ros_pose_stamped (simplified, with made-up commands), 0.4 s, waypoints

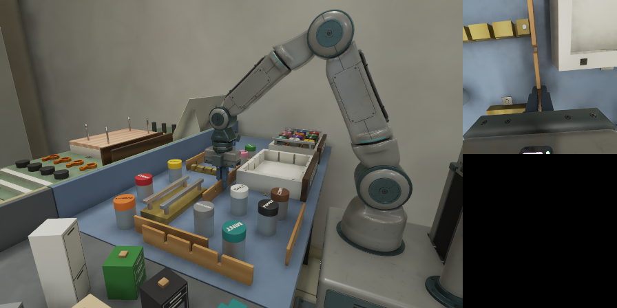R 505 8 25, 1 0 -100, -100 2 -1, 5. Base. Camera 181 673 363, 38 -87 -30, -91 -41 2
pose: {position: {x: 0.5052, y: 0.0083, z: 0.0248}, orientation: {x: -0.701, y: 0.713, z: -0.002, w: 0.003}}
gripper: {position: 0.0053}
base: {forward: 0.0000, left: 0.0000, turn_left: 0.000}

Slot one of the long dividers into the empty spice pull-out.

pose: {position: {x: 0.5017, y: 0.0032, z: 0.0619}, orientation: {x: -0.701, y: 0.713, z: -0.002, w: 0.003}}
gripper: {position: 0.0000}
